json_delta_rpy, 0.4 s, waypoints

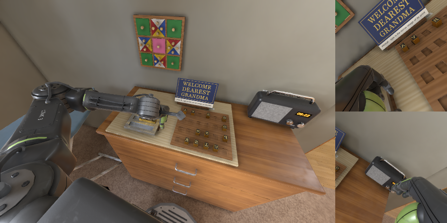R 437 -307 352, 0 0 -100, 100 0 0, 96, tips 15 -12 123, 21 106 124, 4 106 125, -13 107 122, -28 104 102. L 433 198 78, 0 0 -100, -99 -14 0, 17, tips 15 -24 125, 16 -70 125, 7 -43 74, -10 -40 66, -22 -39 60. Base. Head 24 45. Camera 97 32 534, 65 28 -71, 40 -92 0

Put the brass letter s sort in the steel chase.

{"right": {"position": {"x": -0.1, "y": -0.5, "z": 0.1}}, "left": {"position": {"x": -9.1, "y": -96.7, "z": 0.2}, "rotation": {"roll": 0.0, "pitch": 0.0, "yaw": -0.5}, "grip": 0.17, "thumb": {"thumb_x": 0.2, "thumb_y": -0.4, "thumb_z": -0.5}, "index": {"index_x": -0.1, "index_y": 0.7, "index_z": -0.1}, "middle": {"middle_x": 0.0, "middle_y": 0.1, "middle_z": -0.2}, "ring": {"ring_x": 0.0, "ring_y": 0.0, "ring_z": -0.2}, "little": {"little_x": 0.2, "little_y": 0.0, "little_z": 0.0}}, "base": {"forward": 0.1, "left": -0.2, "turn_left": 0.0}}
